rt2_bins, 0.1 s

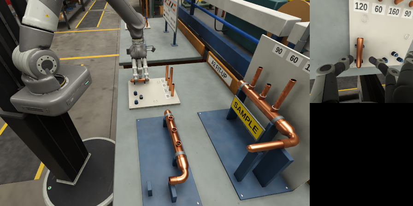R 345 369 69, 4 -16 -99, 33 -93 16, 44, tips 0 -35 176, 30 124 157, 0 33 178, -30 125 157. Camera 597 -474 587, -14 74 -66, 98 18 -1

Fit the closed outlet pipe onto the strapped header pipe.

0 128 128 127 128 128 128 181 128 128 128 128 128 128 128 128 128 128 128 128
